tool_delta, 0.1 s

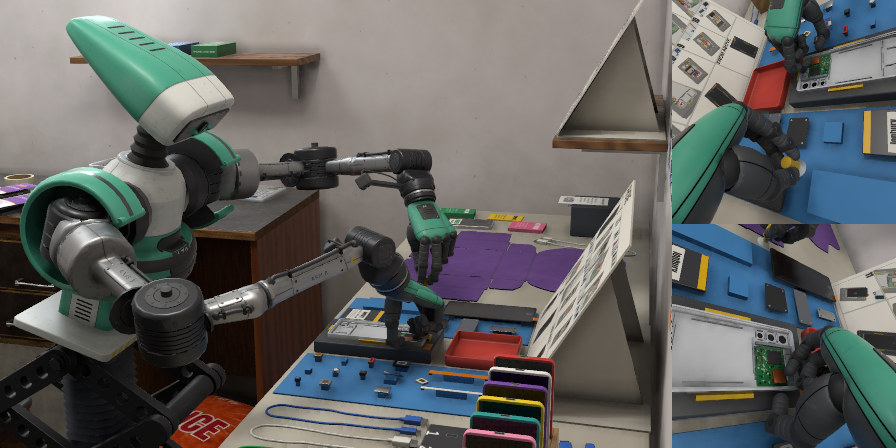R 110 595 1478, 1 100 1, 73 -1 69, 11, tips 17 29 106, 17 65 108, 6 44 74, -10 40 66, -21 39 60. L 151 541 1675, 0 100 0, -30 0 95, 4, tips 15 -36 125, 25 -55 126, 6 -56 125, -10 -43 56, -22 -41 51. Base. Camera 614, 0 25 97, 100 2 0

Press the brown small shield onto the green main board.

R498501493500500500501t500500500i500500500m500500501r500499500l501500500 L500500500500500500496t502488496i497508497m500505497r500500500l501501501 B500500500
